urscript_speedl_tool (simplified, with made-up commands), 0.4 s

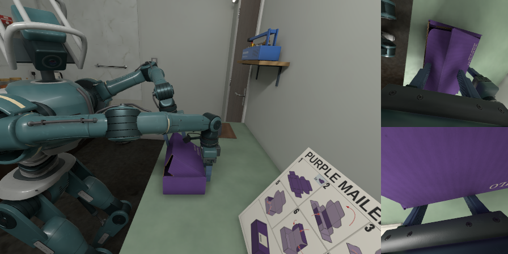R 83 414 592, 0 100 1, -5 -1 100, 80. L -45 319 658, 23 97 1, 97 -24 4, 60. Base. Camera 469, 2 36 93, 100 -5 0

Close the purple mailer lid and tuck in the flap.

right: speedl(in_tool([0.000, 0.000, 0.000, 0.00, 0.00, 0.00]), a=5)
right: rq_move(70)
left: speedl(in_tool([0.000, -0.044, 0.064, -0.33, -0.01, 0.01]), a=5)
left: rq_move(117)
set_base([0.000, 0.000, 0.000])
